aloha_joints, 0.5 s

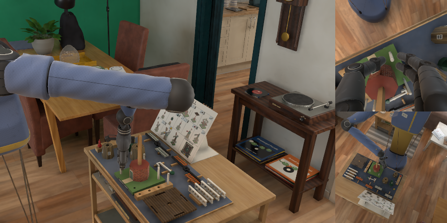R joints 82 34 -114 115 -60 -16 108, 590 -97 97, 0 11 -99, 53 85 9, 27, tips 0 -25 176, 15 24 178, -15 23 178. Torso joints 920. Base. Camera -174 -1420 1126, 55 71 -44, 80 -60 4
[1.436, 0.601, -1.990, 2.007, -1.048, -0.284, 1.887, 0.17, 0.000, -0.025, 0.176, 0.015, 0.024, 0.178, -0.015, 0.023, 0.178, 0.920, 0.000, 0.000, 0.000]

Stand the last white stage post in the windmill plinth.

[1.497, 0.639, -1.985, 2.070, -1.076, -0.246, 1.898, 0.18, 0.000, -0.025, 0.176, 0.015, 0.025, 0.178, -0.015, 0.024, 0.178, 0.920, 0.000, 0.000, 0.000]
